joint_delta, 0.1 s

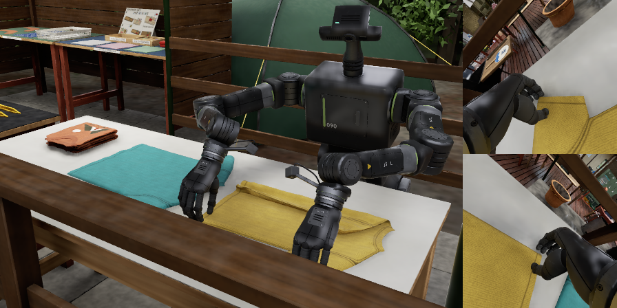R joints 97 28 -77 75 54 -72 49, 708 -141 21, 0 0 -100, 100 0 0, 31, tips 14 24 124, 21 70 125, 4 69 125, -13 70 122, -27 72 109. L joints 100 19 -79 47 62 -62 31, 781 174 20, 0 0 -100, -100 0 0, 29, tips 15 -25 124, 21 -68 125, 4 -69 125, -12 -69 122, -28 -72 109. Torso joints 131. Base. Camera 1562 492 600, -78 -51 -36, -55 84 1

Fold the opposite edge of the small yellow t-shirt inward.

R497500499500498503501501t500501500i500500500m500500500r500500500l500499500 L497500500500498503501500t500500500i500500500m500500500r500500500l500500500 B500500500
